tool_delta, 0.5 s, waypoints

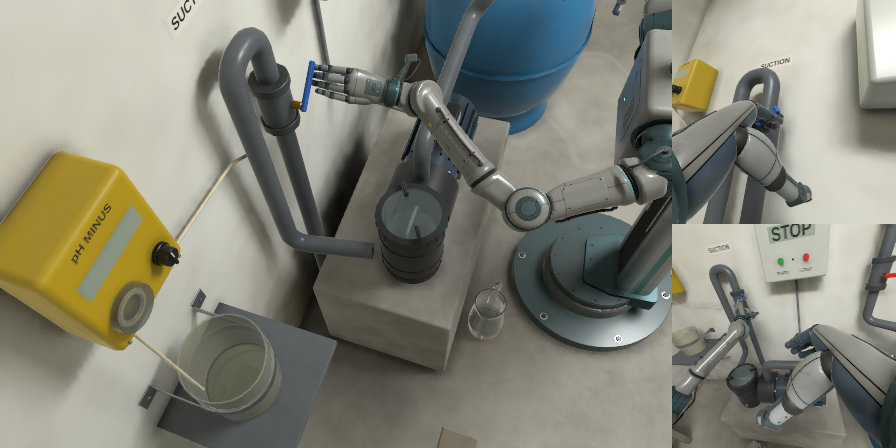R 453 863 1048, -41 68 -60, -85 -6 52, 93, tips 15 -10 122, 21 103 119, 4 105 123, -13 105 119, -28 101 98. L -128 929 966, -82 24 52, 50 73 46, 93, tips 15 10 122, 21 -103 119, 4 -104 123, -12 -106 119, -28 -100 99. Camera 1975, -10 85 52, 99 12 0

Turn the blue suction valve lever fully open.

R501500500500500500500 L516465487500520461500t500500500i500500500m499493498r500500500l500500500
